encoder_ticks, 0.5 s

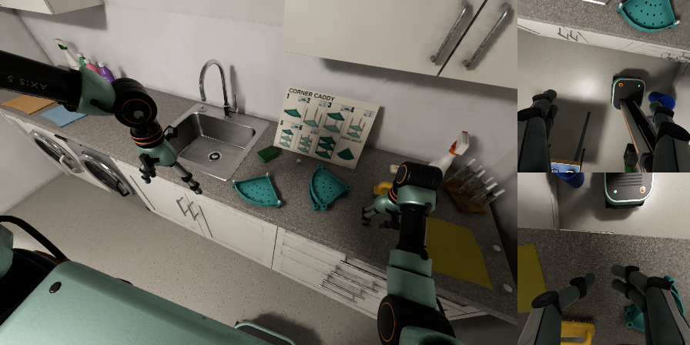R joints 27 0 87 0 -115 -90, 545 -240 125, 0 0 -100, 0 100 0, 22, tips 0 -20 144, 12 18 146, -12 18 146. L joints -15 129 129 -68 54 -53, 381 350 305, 0 0 -100, 0 -100 0, 126, tips 0 75 145, 12 -74 147, -12 -74 147. Torso joints 889. Base. Head 18 49. Camera 128 22 738, 63 21 -75, 31 -95 0
2357,2050,3043,2049,744,1024,22,0,-20,144,12,18,146,-12,18,146,1877,3515,3514,1280,2666,1443,126,0,75,145,12,-74,147,-12,-74,147,889,0,0,2048,2255,2602

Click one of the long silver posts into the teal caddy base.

2354,2047,3051,2046,740,1024,29,0,-23,146,12,23,147,-12,23,147,1884,3500,3517,1269,2678,1448,126,0,75,145,12,-74,147,-12,-74,147,889,63,-57,2205,2255,2602
